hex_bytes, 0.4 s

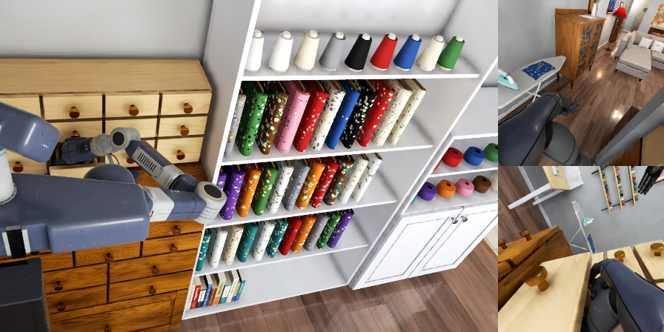R -329 1091 1049, -34 84 42, -90 -15 -41, 12, tips 17 28 107, 18 65 108, 6 45 64, -10 43 56, -22 42 51. L -794 796 776, 34 73 60, 91 -9 -41, 96, tips 15 12 123, 21 -106 124, 4 -106 125, -13 -107 122, -28 -104 102. Camera 2270, 15 68 72, 98 -21 0

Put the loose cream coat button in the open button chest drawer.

801801809800800800E9B8007F38017FF80C7FE8007F38228027EF81A7FF803814800800800800800800000800800800800800800800800800800800800800800800
